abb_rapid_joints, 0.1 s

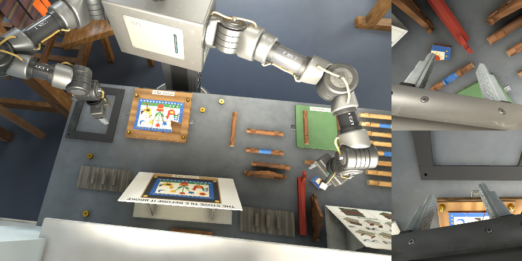R joints 102 25 -115 135 -68 -6 84, 371 -185 123, 0 0 -100, -92 -39 0, 71. L joints 114 78 -128 61 -79 12 -146, 378 739 140, 1 -2 -100, -63 -78 1, 69. Torso joints 689. Base. Camera 714 320 1179, -34 -9 -94, -29 96 1
T_ROB_R: MoveAbsJ [102.4,25.0,-115.0,135.4,-68.3,-5.7,83.7], vmax, fine, tool0;
T_ROB_R: g_MoveTo 70.9;
T_ROB_L: MoveAbsJ [114.1,77.6,-128.2,61.4,-79.4,12.4,-146.0], vmax, fine, tool0;
T_ROB_L: g_MoveTo 68.9;
Set_torso [688.9];
Set_base [0.0,0.0,0.0];

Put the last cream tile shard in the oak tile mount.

T_ROB_R: MoveAbsJ [101.7,24.9,-115.3,135.0,-68.3,-6.4,83.3], vmax, fine, tool0;
T_ROB_L: MoveAbsJ [102.5,71.8,-131.7,44.1,-70.9,23.8,-150.5], vmax, fine, tool0;
Set_torso [693.8];
